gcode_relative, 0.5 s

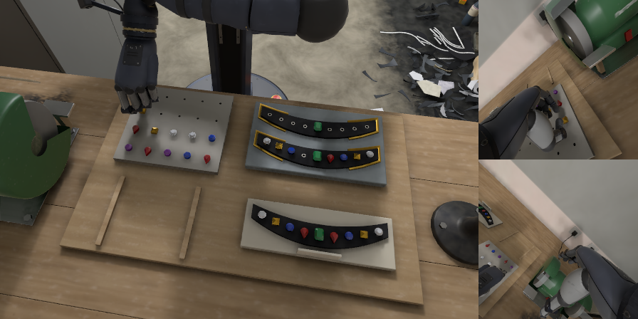R 451 -293 343, 0 0 -100, 100 0 0, 96, tips 15 -12 123, 21 106 124, 4 106 125, -13 107 122, -28 104 102. L 425 -174 50, 5 -1 -100, -99 16 -5, 4, tips 18 -33 107, 18 -61 108, 7 -43 74, -10 -40 66, -21 -39 59. Camera 863 32 585, -50 0 -87, 0 100 0

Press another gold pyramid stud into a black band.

T2 G91 G1 X0.3 Y0.2 Z-24.1 A0.0 B0.5 C-2.0 S4.0
